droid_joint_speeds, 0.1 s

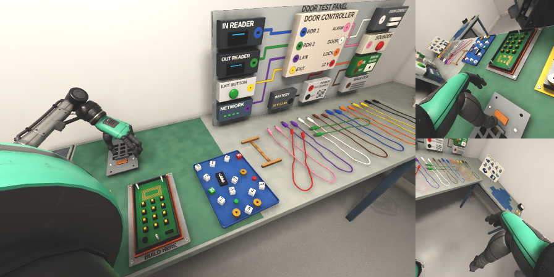R joints 118 106 -68 134 -89 103 -137, 288 -398 363, -1 1 -100, 94 -34 -1, 96, tips 15 -12 123, 21 106 124, 4 106 125, -13 107 122, -28 104 102. L joints -21 62 40 80 101 -99 -87, 304 552 78, -1 -2 -100, -40 92 -1, 79, tips 15 1 124, 24 -94 126, 6 -94 125, -10 -41 66, -22 -40 59. Torso joints 322. Base. Camera 96 47 506, 64 43 -64, 54 -84 -3

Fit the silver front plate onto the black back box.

[-0.01, 0.02, -0.02, 0.02, -0.01, -0.03, 0.00, 0.00, 0.000, 0.000, 0.000, 0.000, 0.000, 0.000, 0.000, 0.000, 0.000, 0.000, 0.000, 0.000, 0.000, 0.000, 0.000, 0.26, 0.83, -1.21, -0.61, 0.62, -0.19, -1.52, 0.17, 0.000, 0.000, 0.000, 0.000, 0.000, 0.000, 0.000, 0.000, 0.000, 0.000, 0.000, 0.000, 0.000, 0.000, 0.000, 0.008, 0.000, 0.000, 0.00]
